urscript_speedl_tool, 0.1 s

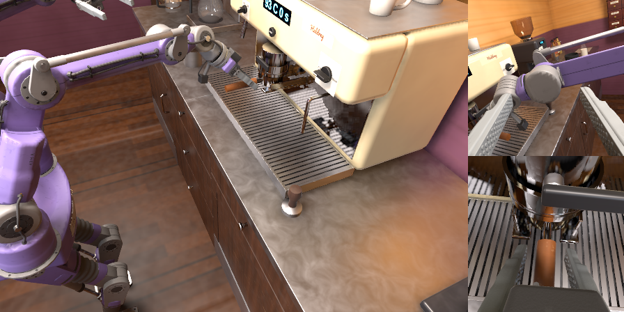R 62 547 925, 65 71 28, 40 0 -92, 44. L -311 314 900, 76 7 -65, -65 15 -74, 80. Camera 744, 1 69 73, 100 -1 0

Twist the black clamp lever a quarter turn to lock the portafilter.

speedl(in_tool([-0.012, 0.029, -0.140, 0.12, 0.03, 0.12]), a=5) # right
rq_move(114) # right
speedl(in_tool([0.000, 0.000, 0.000, 0.00, 0.00, 0.00]), a=5) # left
rq_move(0) # left
